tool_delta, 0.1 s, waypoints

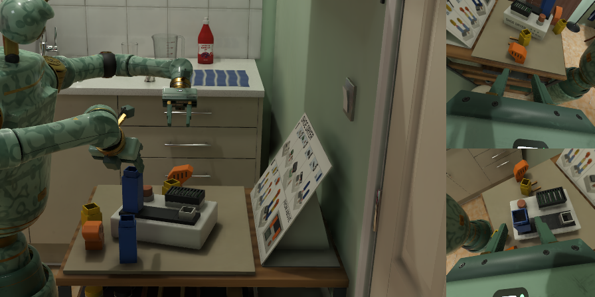R -222 579 1433, 16 72 68, 97 0 -23, 57. L -128 618 1906, 1 63 -78, -100 0 -1, 48. Base. Camera 794, 1 35 94, 100 -2 0

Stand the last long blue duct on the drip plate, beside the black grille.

R478511469507503494510 L500500501501500501500 B500500500
